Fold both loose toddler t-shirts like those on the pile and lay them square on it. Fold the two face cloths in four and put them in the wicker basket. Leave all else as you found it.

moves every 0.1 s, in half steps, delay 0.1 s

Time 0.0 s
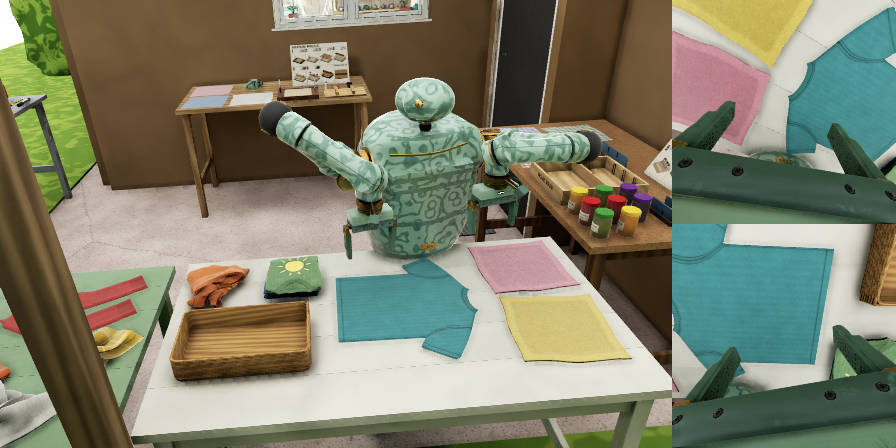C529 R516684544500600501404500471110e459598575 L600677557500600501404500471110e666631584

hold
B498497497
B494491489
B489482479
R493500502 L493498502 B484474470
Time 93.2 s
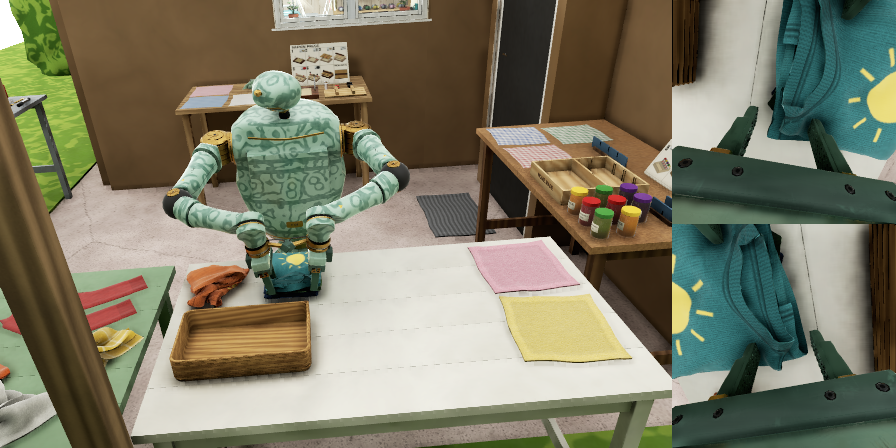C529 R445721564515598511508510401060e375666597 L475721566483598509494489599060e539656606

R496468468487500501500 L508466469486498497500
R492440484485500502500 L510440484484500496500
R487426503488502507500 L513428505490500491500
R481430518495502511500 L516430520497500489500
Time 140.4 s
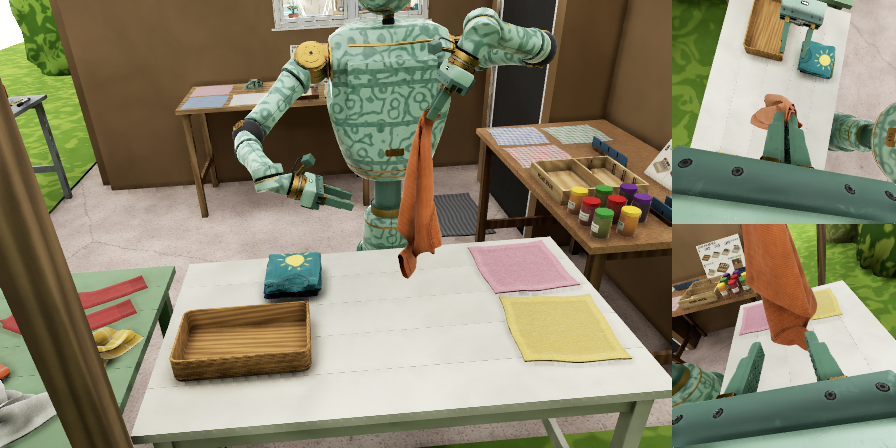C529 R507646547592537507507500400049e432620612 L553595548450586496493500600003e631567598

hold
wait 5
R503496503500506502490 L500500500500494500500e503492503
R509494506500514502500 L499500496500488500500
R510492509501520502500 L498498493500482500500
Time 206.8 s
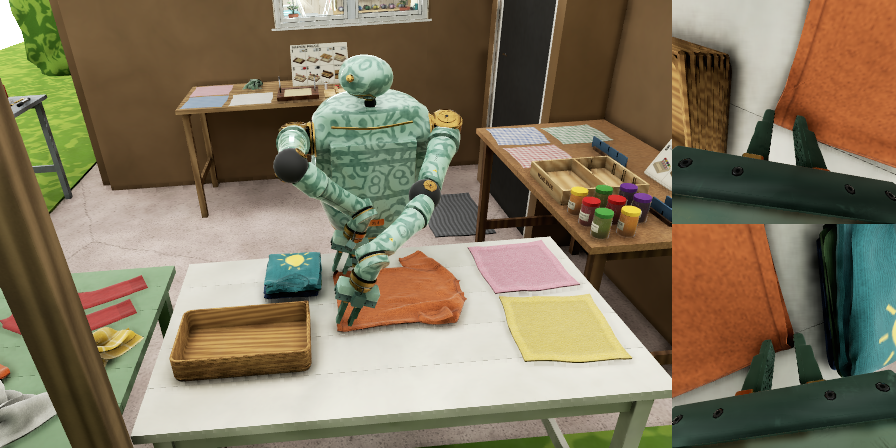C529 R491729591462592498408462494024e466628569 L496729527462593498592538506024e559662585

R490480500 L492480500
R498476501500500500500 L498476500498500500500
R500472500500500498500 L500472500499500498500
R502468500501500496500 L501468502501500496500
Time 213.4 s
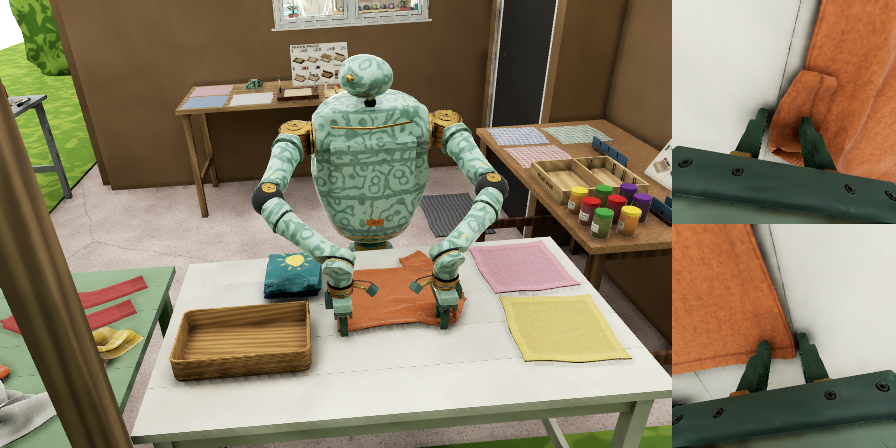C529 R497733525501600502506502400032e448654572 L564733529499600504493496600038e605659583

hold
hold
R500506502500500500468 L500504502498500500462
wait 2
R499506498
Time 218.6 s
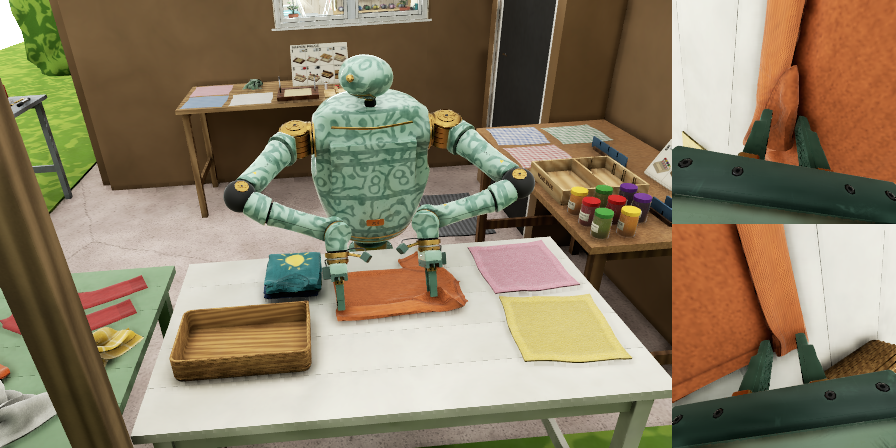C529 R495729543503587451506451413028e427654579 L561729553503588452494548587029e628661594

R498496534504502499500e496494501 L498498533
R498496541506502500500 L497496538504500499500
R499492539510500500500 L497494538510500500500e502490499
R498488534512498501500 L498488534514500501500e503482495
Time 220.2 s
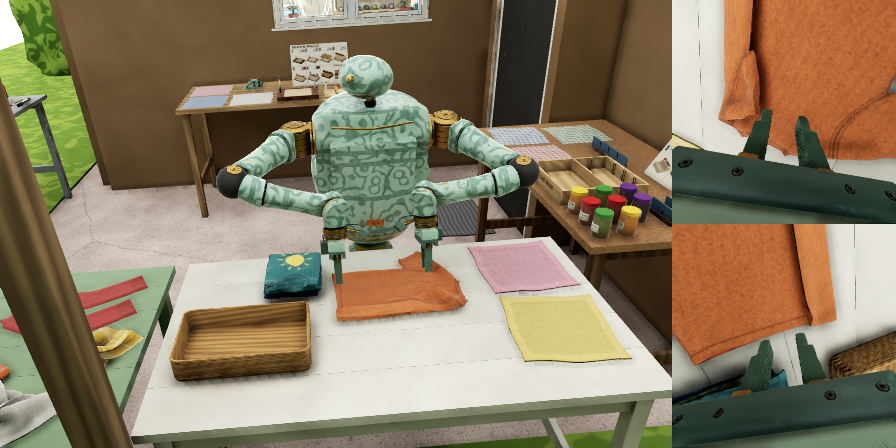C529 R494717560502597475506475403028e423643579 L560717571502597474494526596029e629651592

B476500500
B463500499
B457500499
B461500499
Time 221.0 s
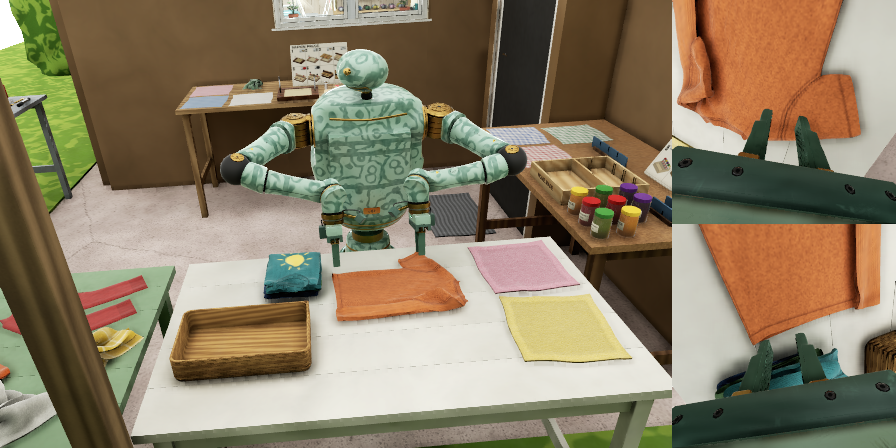C529 R492717582502597474506474404028e422643601 L558717593502596474494526596029e628651613

hold
hold
hold
hold
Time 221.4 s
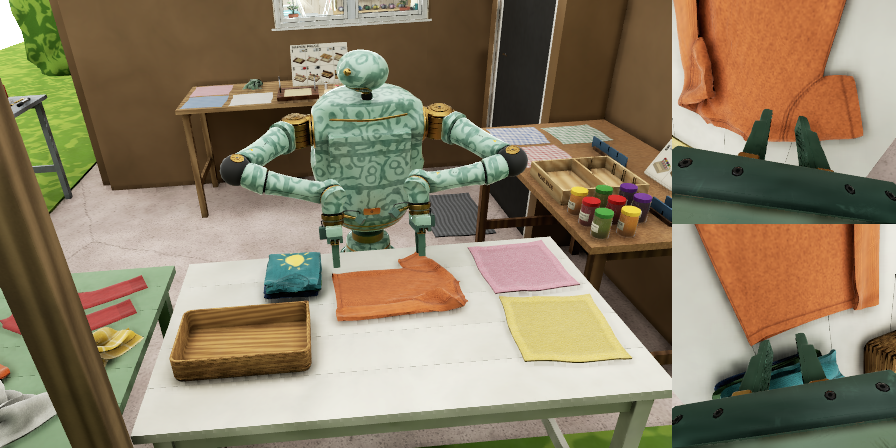C529 R492717581502597474506474404028e422643600 L558717592502597474494526596029e628651613

R500502506506500501505 L500502525506500501504
R502504515510500500500 L502504552512500501500
R503512519514498501500 L503510569516500500500
R503522521518498502500 L502518573518500500500
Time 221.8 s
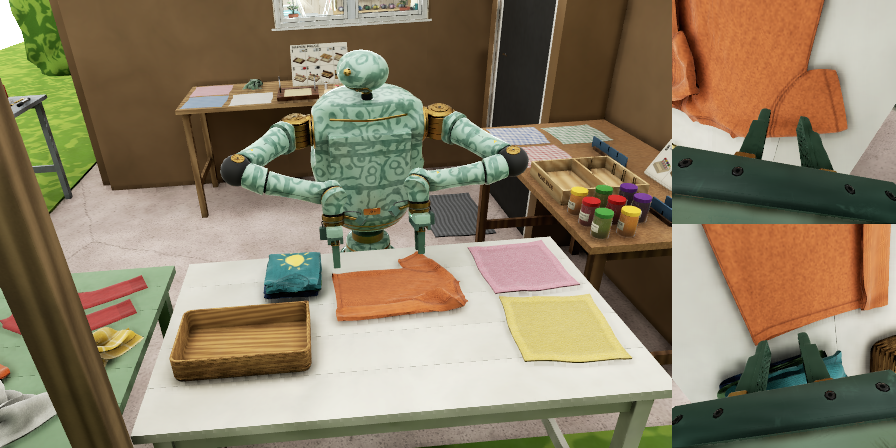C529 R492718583502598480506480402033e422643600 L558718599502598480494521598033e628651613

R501532521520500501500 L501530570520500503500
R501538521518500500500 L500540560518500502500
R500536516514500501500 L500540543514500501500
R500530510508500500500 L500534527510500500500
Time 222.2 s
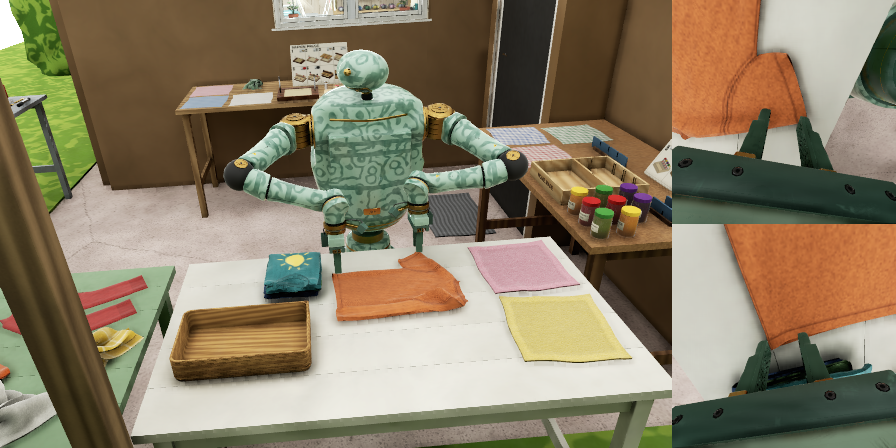C529 R493725587500600494507494400033e424646599 L559725613500600493494507600033e629655615

R501518504504500499500 L501518513
hold
hold
hold
R500506502 L500506502
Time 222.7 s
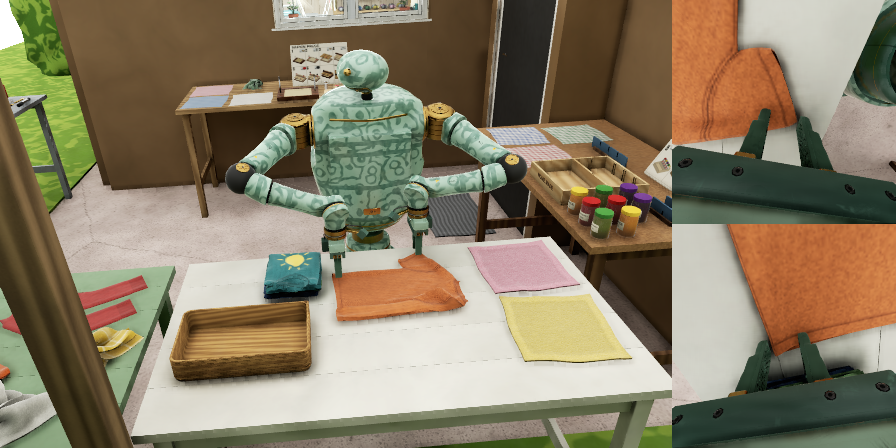C529 R493729588501600497507497400033e425649599 L559728615500600496494504600033e629658616

R498512501 L500514502502500500500
R498514501500500502500 L499518504
R498514501 L499516504
R500508500 L500508502
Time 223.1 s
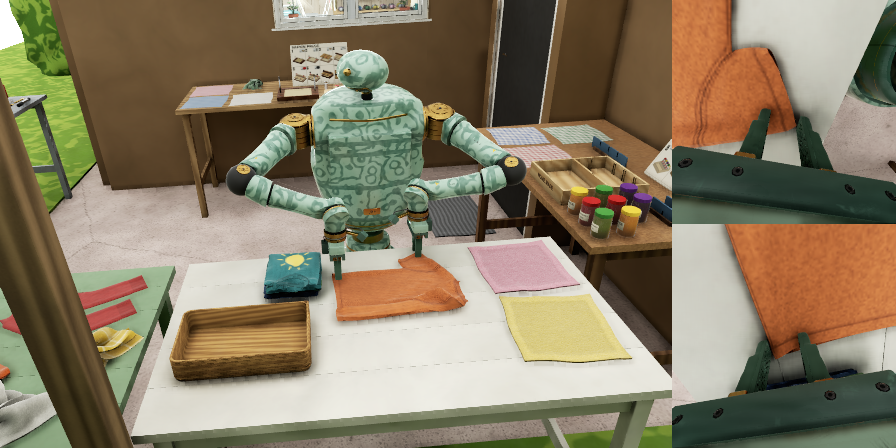C529 R492731588500600497507497400033e425650599 L559732616500600497494503600033e629660617

R500502500
hold
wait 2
R500502500 L500502500
R500504500 L500504500
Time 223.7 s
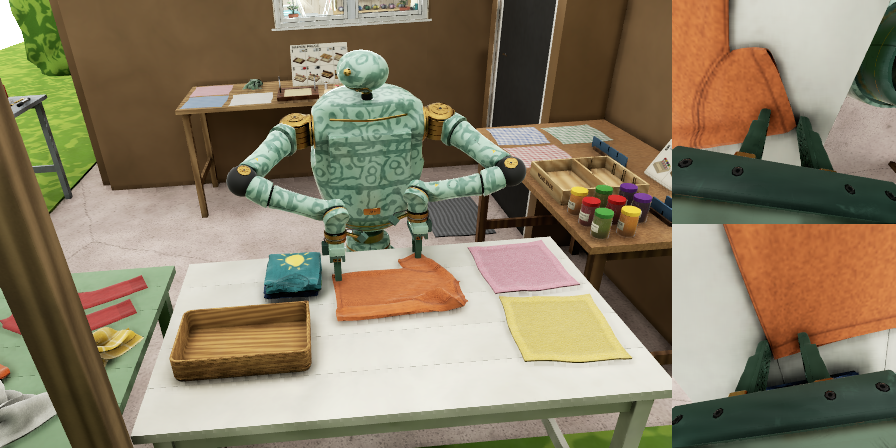C529 R492732588500600497507497400033e426651599 L559732616500600497494503600033e629661617

R500506502 L500506502
R500506502 L500504502
R500504500 L500504500
R500504502
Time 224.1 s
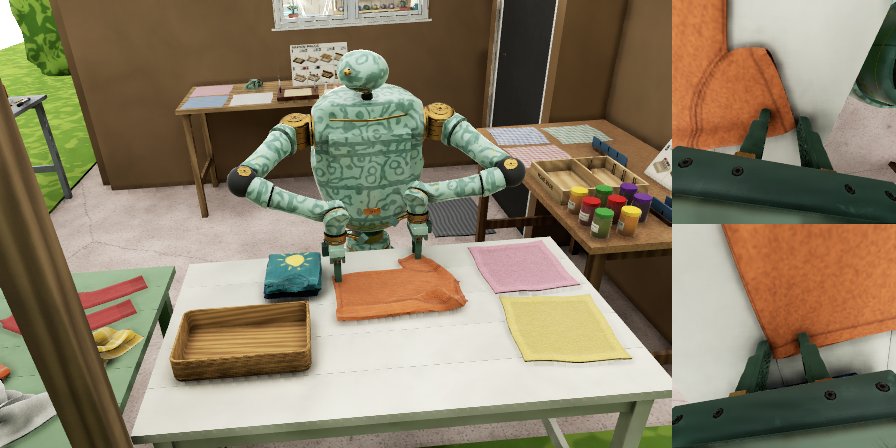C529 R492733588500600496507496400033e426651599 L559733616500600497493503600033e629662617

R500506502500500500497
R500504500500500500490
R500504500500500500505
R500504500500500500509 L500504500
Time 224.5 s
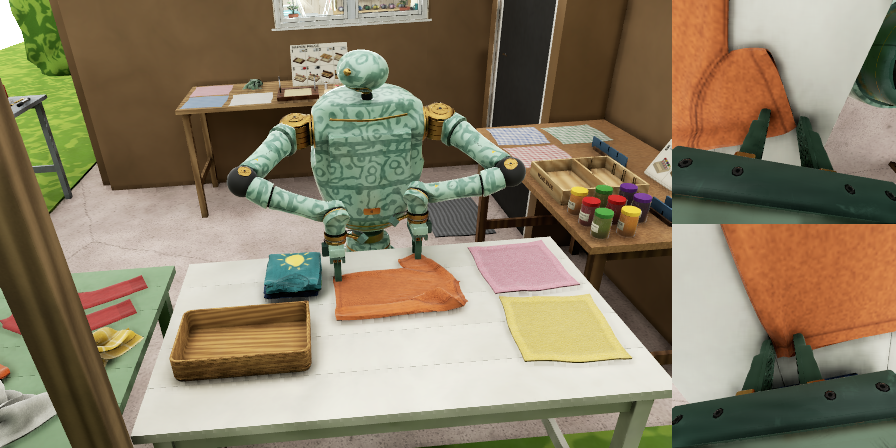C529 R492733588500600496507496400023e426652599 L559733616500600497494503600033e629662617

hold
hold
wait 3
R500506502500500500490 L500504500500500500490
R500504502500500500490 L500504500500500500490
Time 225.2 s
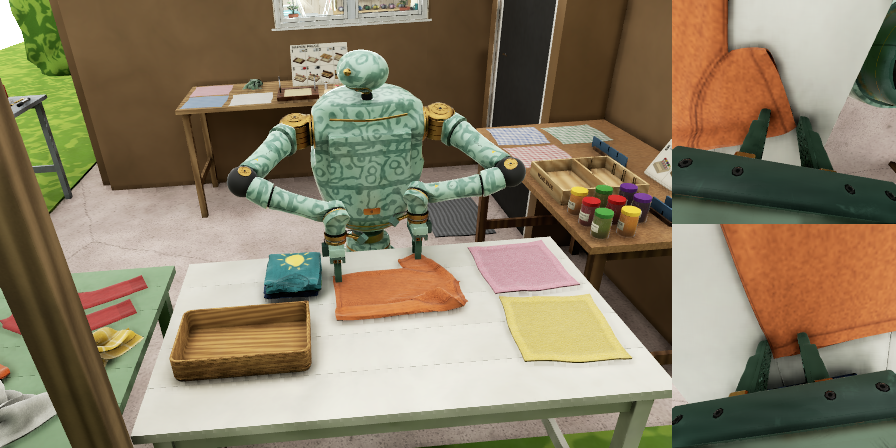C529 R492733588500600496507496400032e426652599 L559733616500600497494503600033e629662617

R500504502500500500490 L500504500500500500490
R500504502500500500490 L500504500500500500490
R500504502500502500493 L500504500500500500491
R500504502500502500493 L502504500500500500494
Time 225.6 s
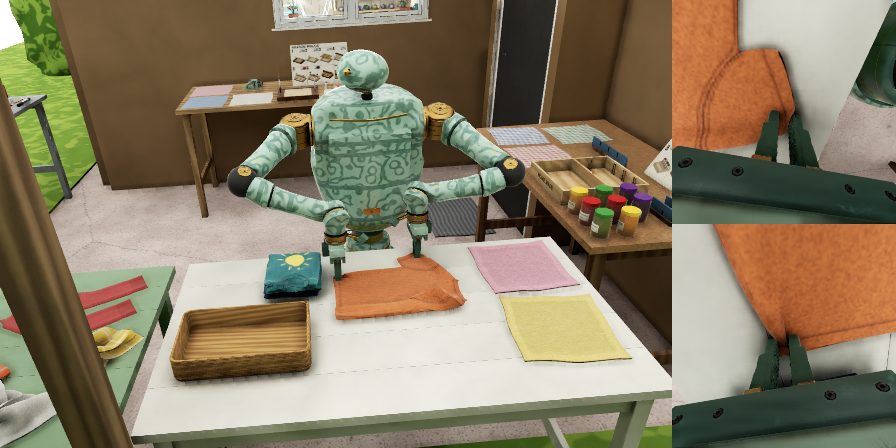C529 R493733588500600496507496400013e426652599 L558733616500600497494503600013e629662617

R500506502502500500500 L502504500500500500495
hold
R500504502
hold
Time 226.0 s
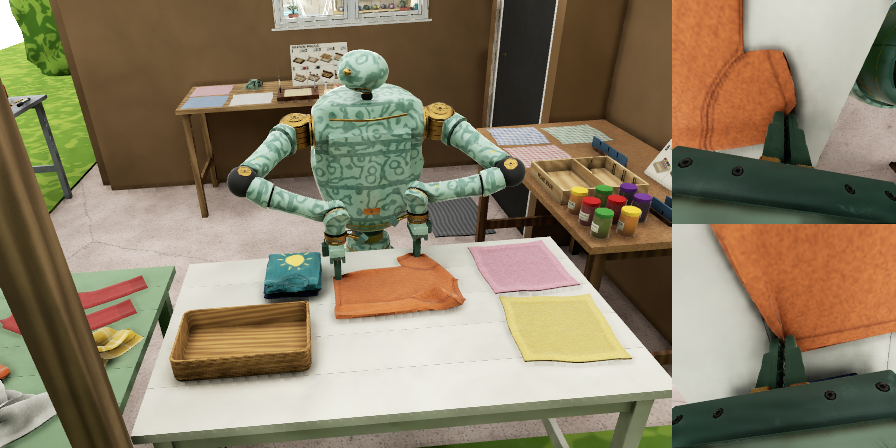C529 R493733588500600496506496400004e426652599 L559733616500600497494503600003e629662617

hold
hold
hold
R500506502
hold
hold
R500504502
hold
hold
R500506502
hold
R500504502
hold
hold
R500506502
hold
R500504502
hold
hold
R500506502
hold
hold
R500504502
hold
hold
R500506502
hold
hold
R500504502
hold
hold
R500506502
hold
hold
R500504502
hold
hold
R500506502
hold
hold
R500504502
hold
hold
R500506502
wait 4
R500498500502500499500 L500488498
R500492498504500499500 L501470494502500499500
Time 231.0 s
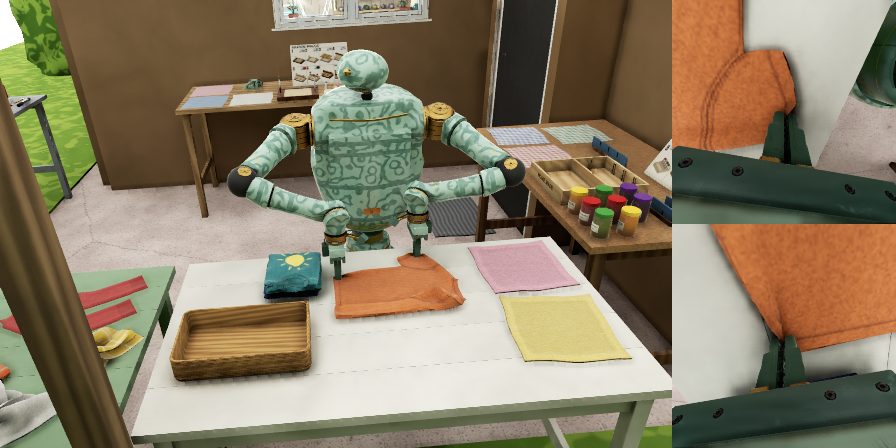C529 R493733588500600496506496400004e426652599 L559733616500600497494503600003e629662617

R501486496506500500500 L501456486504500499500
R501482494508500500500 L501450480504498501500
R500482492508500500500 L500450473506498501500
R500484490510500500500 L501454469508500500500
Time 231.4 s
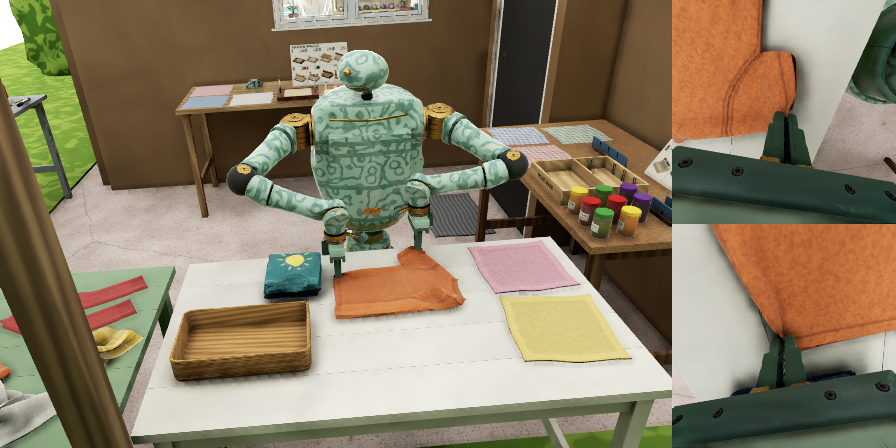C529 R493730587500600501506501400004e426650599 L559723612500600499493501600003e630655615

R499486487510500500500 L501460461508500500500
R501488486510500500500 L503466455508500500500
R501490486512500501500 L504470451510500500500
R501490486512500501500 L504476451510500500500
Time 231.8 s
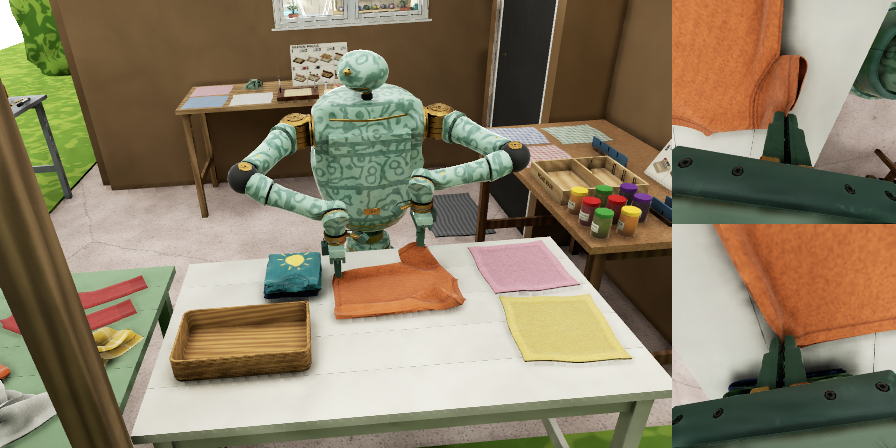C529 R493727584500600509506509401004e427648598 L559715603500600506493494600003e630648614

R500492484510500500500 L503480447508500500500
R500494484510500500500 L503484447508500500500
R500496484510500500500 L503486445508500500500
R502496484510500500500 L506490444508500502500
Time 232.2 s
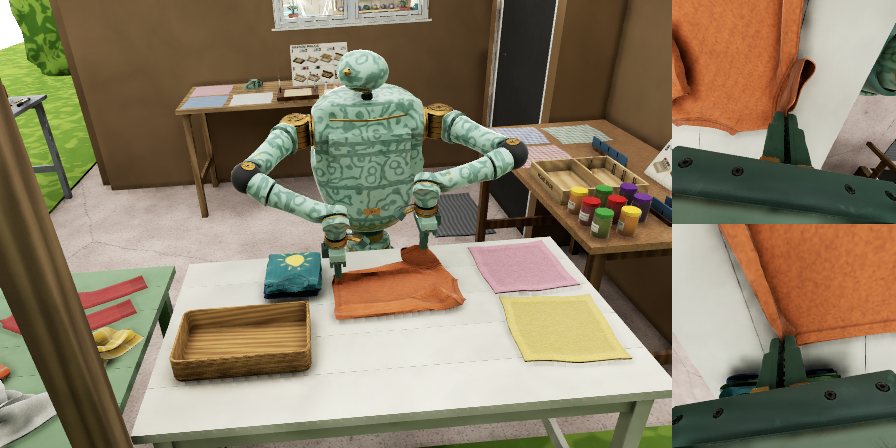C529 R493726580499598518506518402004e430647597 L560711592499599514493486599003e627645611

R502498484510500502500 L505496446506500501500
R502500484510500502500 L505500448506500500500
R500502484510500500500 L503504445506500500500
R500502484511500499500 L503508445506500500500
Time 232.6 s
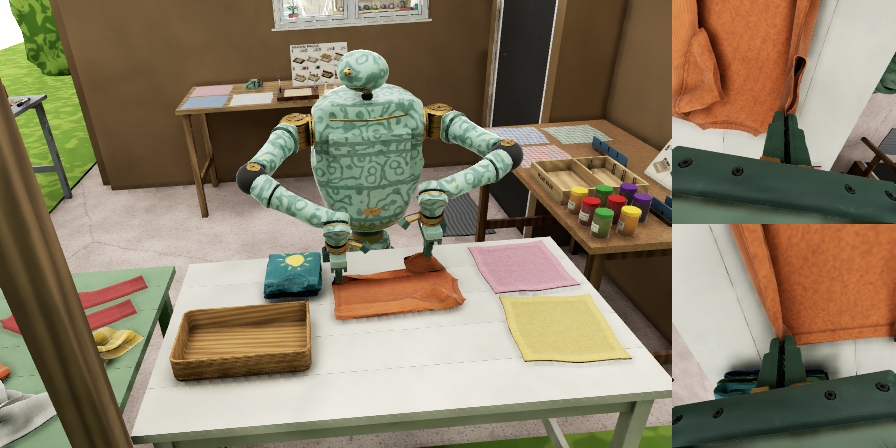C529 R493726576498597526506526404004e434648595 L561711579499598520493480598003e622644608

R500502484510500500500 L503512447506500501500
R502504484512500501500 L503514447504500501500
R502506484512500501500 L505518448504500501500
R501506486510500500500 L504522450504500499500
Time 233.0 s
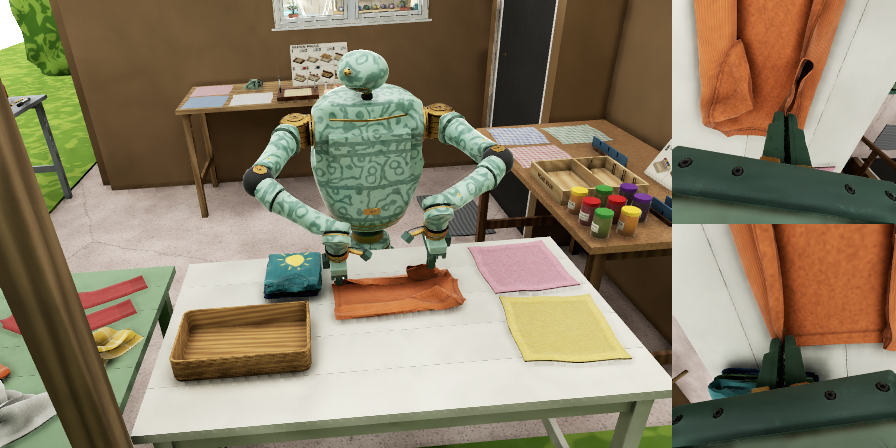C529 R494726572498594534506535406004e439649594 L562713567498597524493476597003e614647604

R500506485508500500500 L504528451
R500508485510500500500 L503532453502500500500
R501510486510498502500 L503536455
R501510486510500502500 L502538457
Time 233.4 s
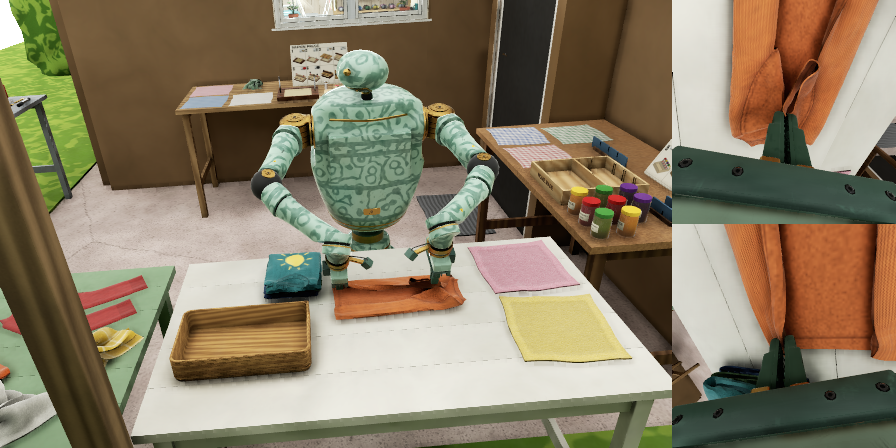C529 R494728569498591542506542409004e445652592 L563720556498596528493472596003e603651601

R500508490508500500500 L502530467
R500504494506500500500 L501522480499500498500
hold
R500500500 L500504498
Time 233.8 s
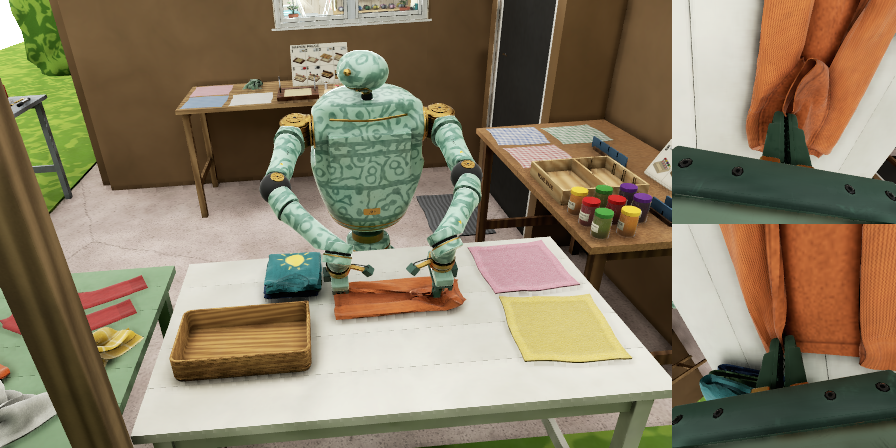C529 R494730567497588547506547412004e451655592 L563726550498596528493472596003e591656600

hold
hold
hold
hold
R500498500
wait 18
R499500504 L500500506502500500500
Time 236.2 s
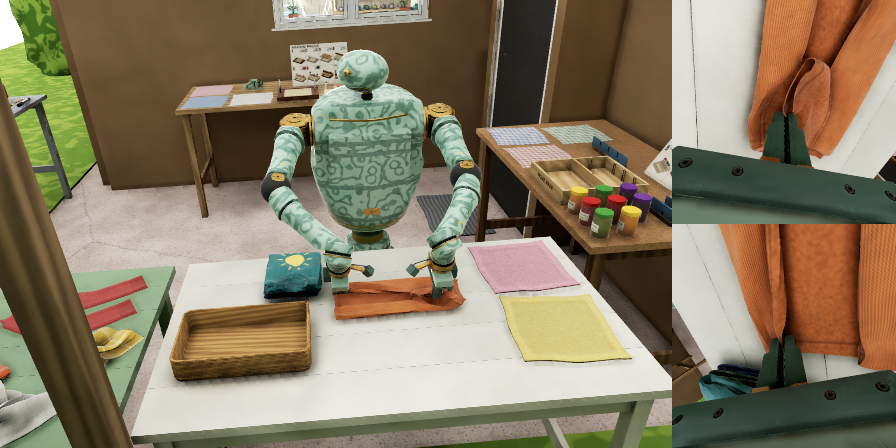C529 R494730566497588547506547412004e451655592 L563726550499596527493473596003e591656600

R499500506 L499504512
R500500506 L498506516504500501500
R500500506 L500504515
L502502509
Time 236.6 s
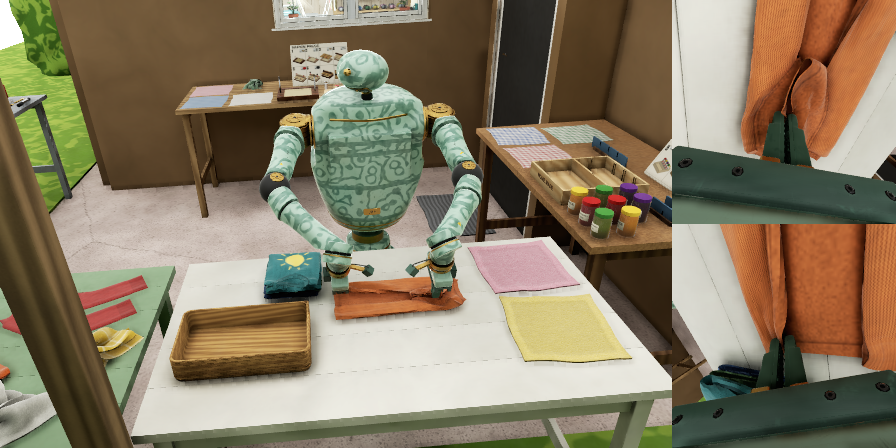C529 R494730567497588547506547412004e450655592 L563727552498596529493471595003e592656600

hold
hold
hold
R500500502500500500524 L500498502500500500525
hold
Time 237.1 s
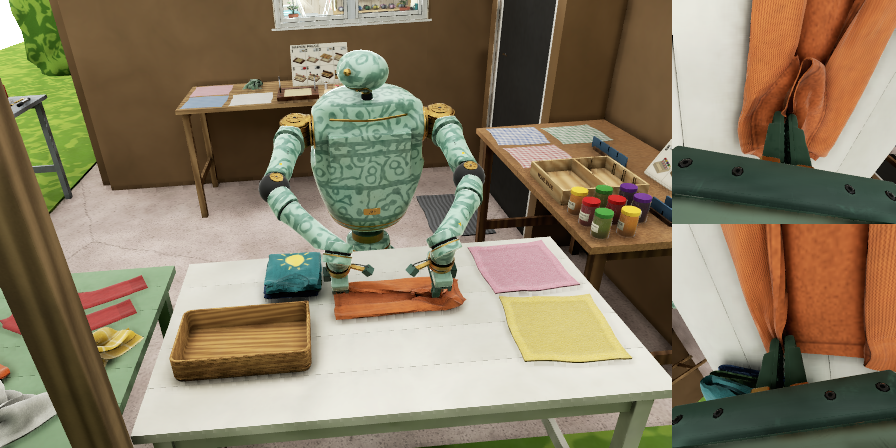C529 R494730568497588547506547412004e450655592 L563727553498596529493470595003e593657600

hold
hold
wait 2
R500500498 L499498498
R503498488500498502500 L499498489496502501500
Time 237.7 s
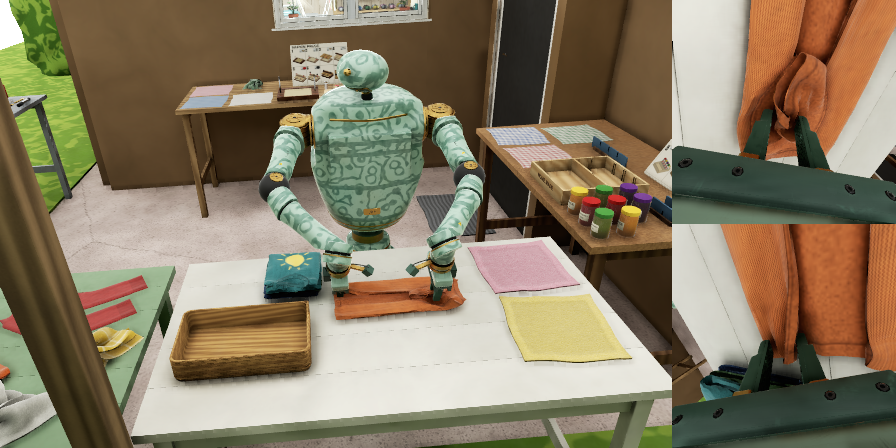C529 R494730568497588547506547412028e450655592 L563727553498596529493470595028e593657600

R503498478 L501496480492502500500
R504494468494500500500 L503492472485500500500
R505490464488502499500 L501486469484500500500
R506482475484506500500 L501482478485506500500
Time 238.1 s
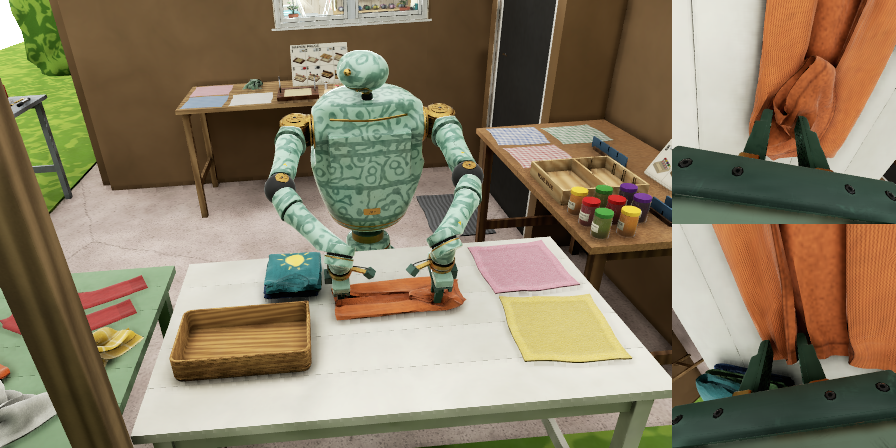C529 R494729563496589545506545411028e454655591 L563727549498597524494476597028e593656600

R511476488481510501500 L501478488489512501500
R513468497479512503500 L506474493494512500500
R518462500479512503500e474458498 L507470496494512500500
R523456499481512501500e482454498 L507466498493514502500
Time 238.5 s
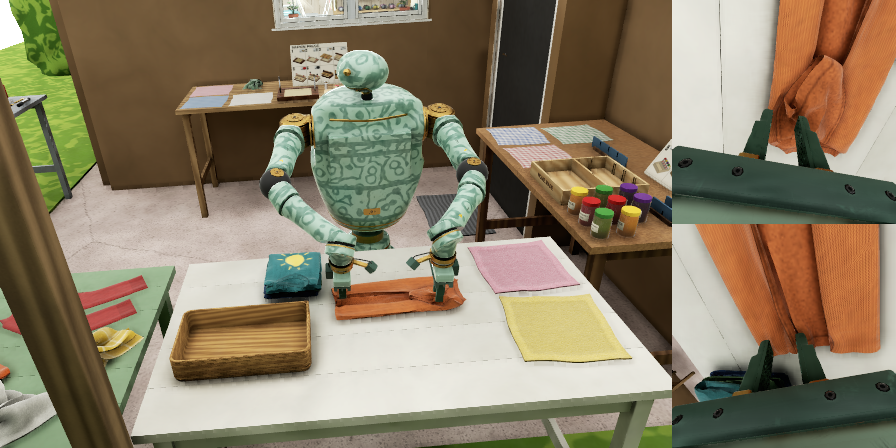C529 R497725559498594533500533406028e450650591 L564722545499599516501484599028e596654600

R525452500483512502500 L511462499493512502500
R522458501485510502500 L508468500496510501500
R516468502489506501500 L506476501496506499500
R508484502 L502488500498504500500
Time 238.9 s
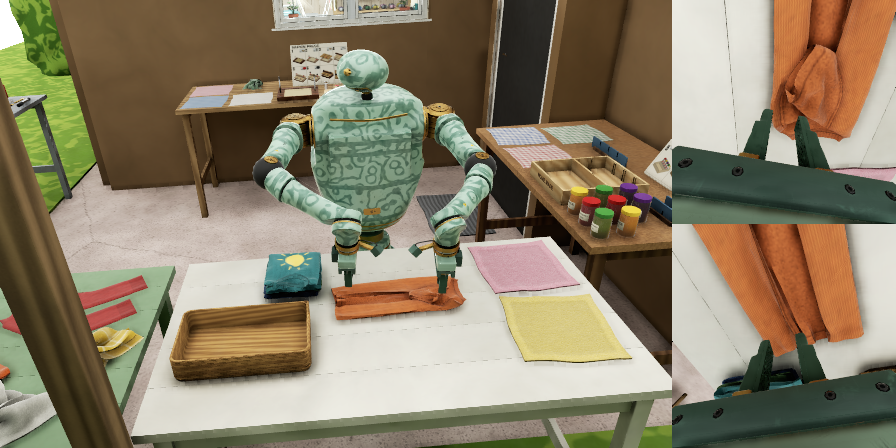C529 R502715559498598520491519402028e447641591 L566715544499599511510489599028e601650601

R501494502500502500500
hold
L500498502
hold
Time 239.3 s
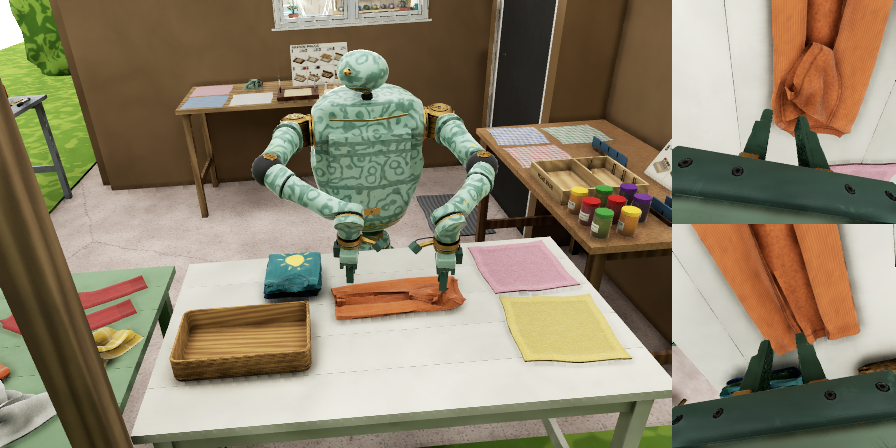C529 R502713559498598518489517402028e447639591 L566714544499599510512490599028e602649601

R500500502498500500479
R494508507496498499500
R486518513494496499500
R481528518490494498500
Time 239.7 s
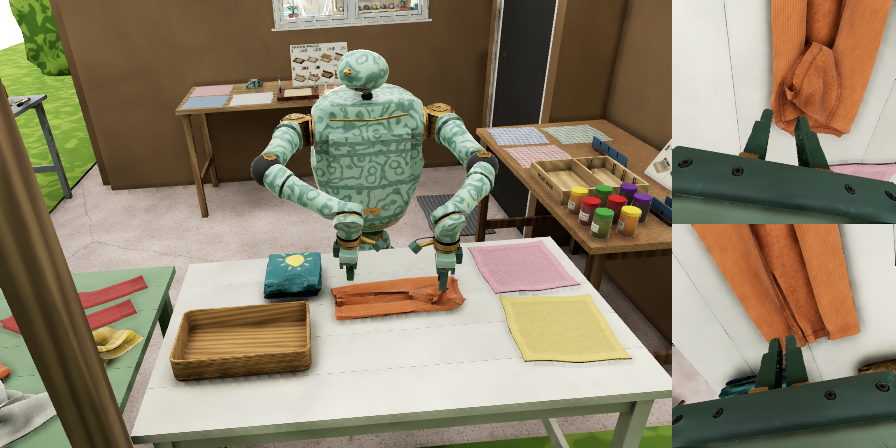C529 R502714560498599516490516402004e446640591 L566713544499599510512490599028e602649601

R480534522488494499500
R483538520488494499500
R484538517488494497500
R486540513488494497500
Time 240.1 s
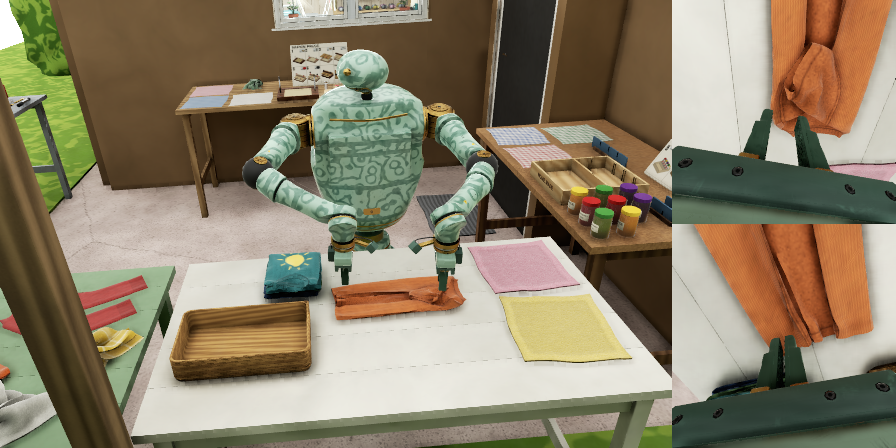C529 R498722564499600508494508401004e439643593 L566713544499599510512490599028e602649601

R489542512490496500500
R492534508492498500500
R495524505494498499500
R497512503498498500497
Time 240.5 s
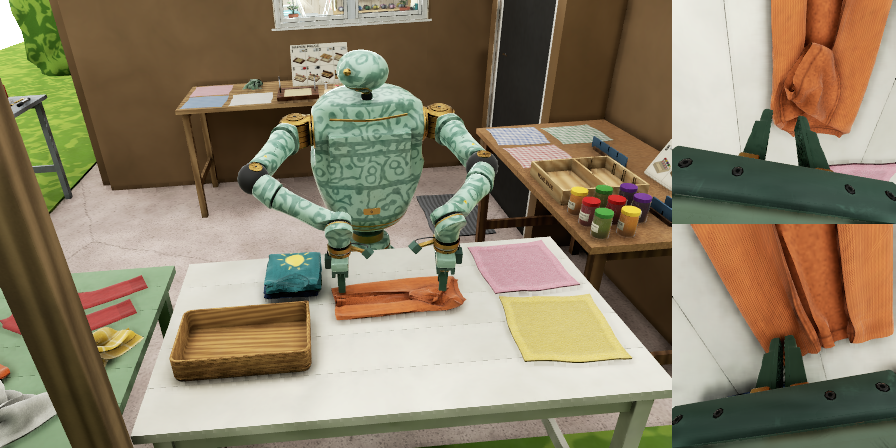C529 R496730566500600501498501400004e435648595 L566713544499599510512490599028e602649601

hold
R500500500500500500507
hold
hold
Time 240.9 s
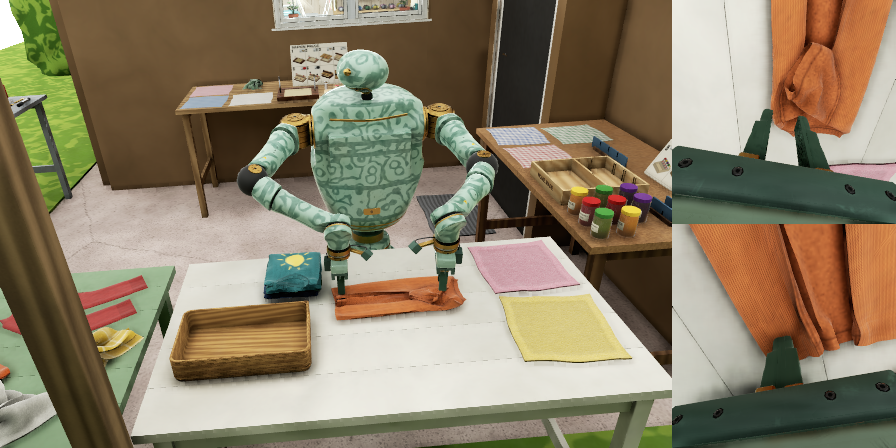C529 R495732567500600500499500400005e435649595 L566713544499599510512490599028e602649601

R500498502
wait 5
R500502500
hold
R500502502
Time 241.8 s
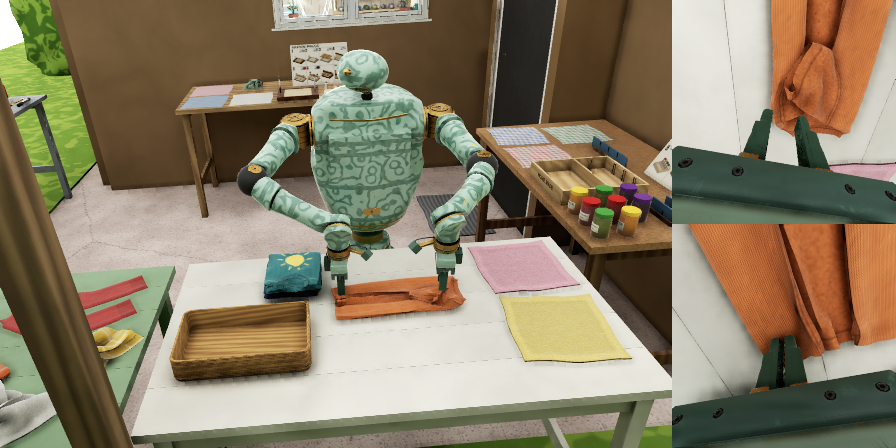C529 R495732567500600500498500400004e434649595 L566713544499599510512490599028e602649601

R500502502
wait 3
R500502502
R500502508
R501502513
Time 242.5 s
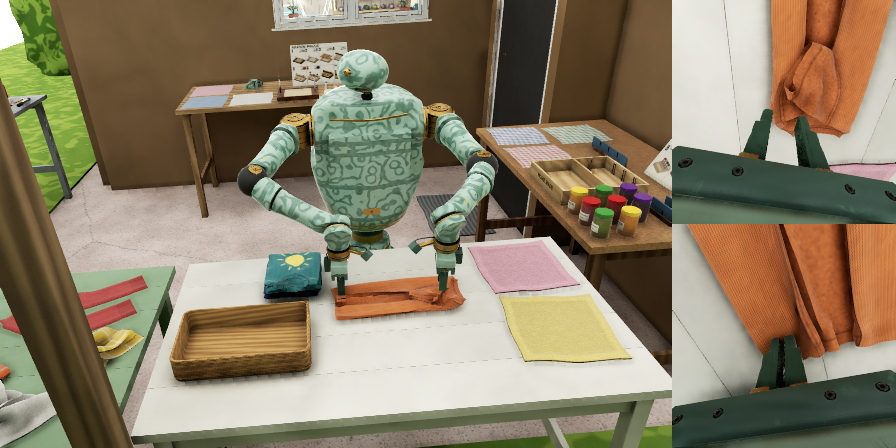C529 R495733567500600500498500400004e434649595 L566713544499599510512490599028e602649601

R500502515
R499502514
R499502514
R500502515
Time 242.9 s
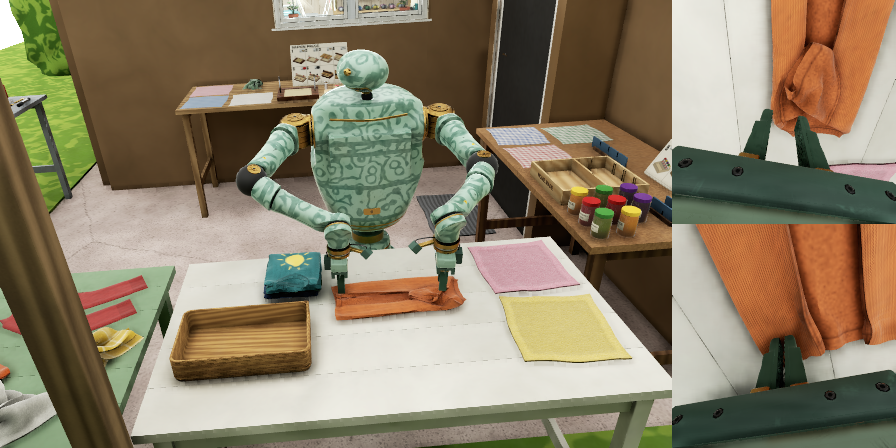C529 R495733569500600500498500400004e434649595 L566713544499599510512490599028e602649601

R500502515
R499502514
hold
hold
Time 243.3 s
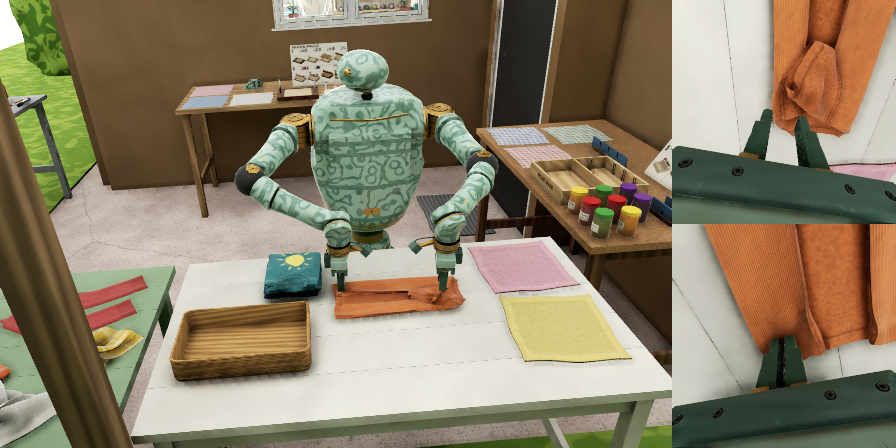C529 R495733572501600500498500400004e433649596 L566713544499599510512490599028e602649601

R503478503500506500500 L504498501500506502508
R505456505498512501500 L506498501500512502500
R511452507496518501497 L507498504500518502500
R516460510496524499500 L507500504500524502500
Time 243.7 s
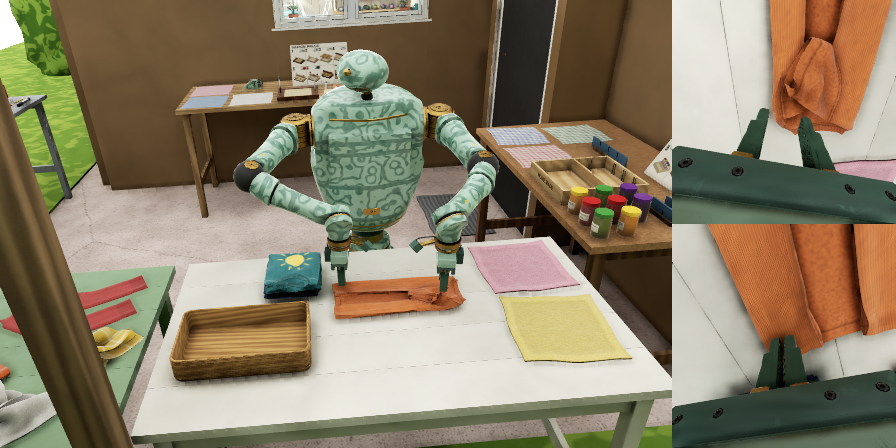C529 R496727573500600498492498400002e432646596 L567713544499599510518490598036e603649601

R524468512499528498507 L509500504500528502500
R529476515499530498500 L509500504500528502500
R536480519499532498500 L509500504499528504500
R542484523497532497500 L507502504499528504500
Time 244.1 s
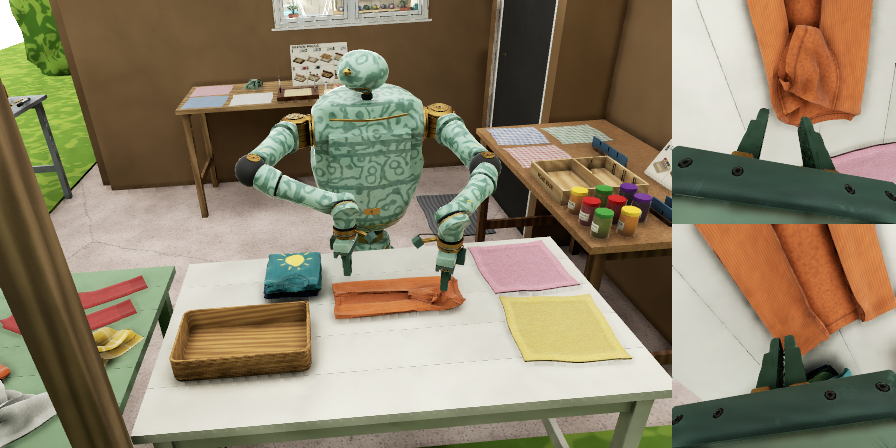C529 R501720575501600496471497404004e434641594 L569713545499599510538491592036e605650602

R546486524496532499500 L508502502500528502500
R548488524499532498500 L510500502500528502500
R549490525499532498500 L509500504500528502500
R549492527497532497500 L507502504501528502500e506498501
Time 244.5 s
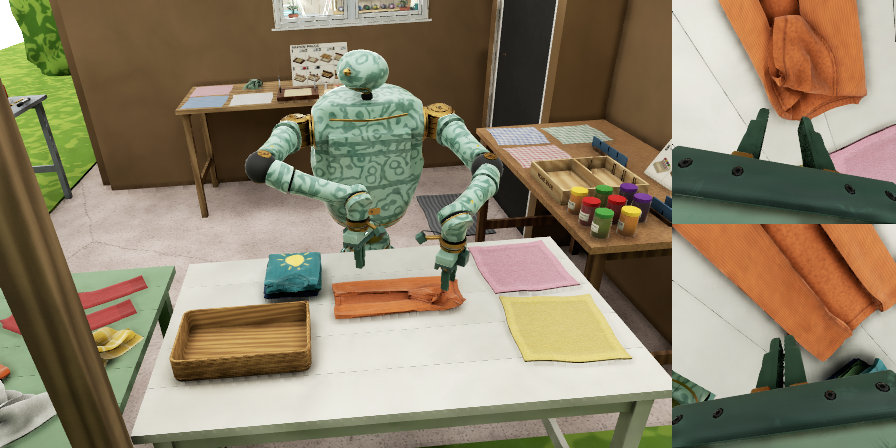C529 R511718580501600494448495415004e442637592 L571714545499599510557492582036e607652602

R549494527497534497500 L508502502501528502500
R548496524499532498500 L510502502499528504500
R548498524499532496500 L510500502499528504500
R549498527497532495500 L509502504500530502500
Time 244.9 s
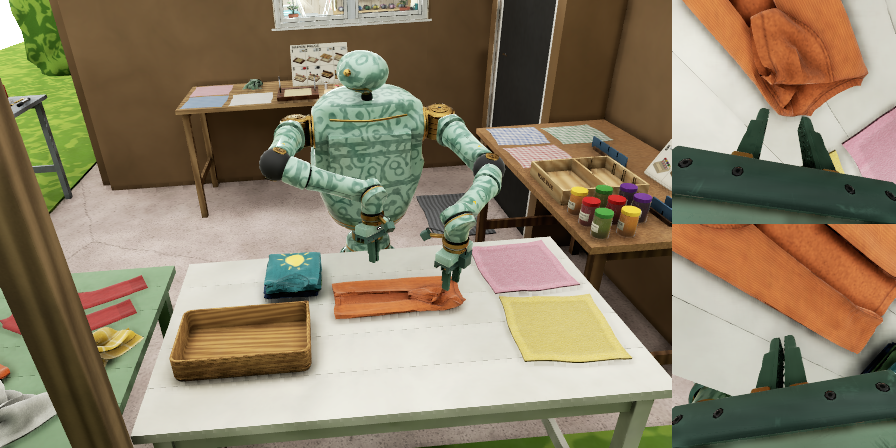C529 R522717586500600491428494430004e453635590 L572714546499599510574494567036e608652603

R548498524497532495500 L507502504500530502500
R549500525497532495500 L507502504501530504500
R551500525497532495500 L510502502501530504500
R551498525497532495500 L510502502501530502500
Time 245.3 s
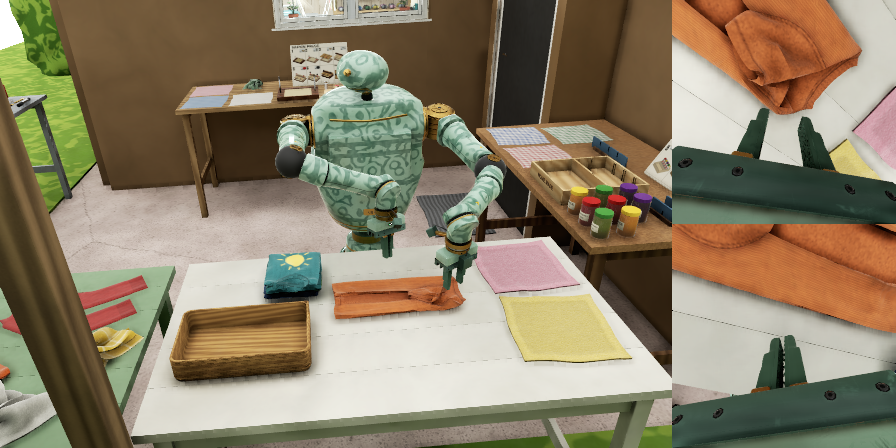C529 R533717591501599488413495450004e465633589 L574715546499599511587496548036e609654604

R551498525499532496500 L510502502500528502500
R553500528500532494500 L507502504499530504500
R555502528497532495500 L509504504501530504500
R551500525497532495500 L510502502501528502500
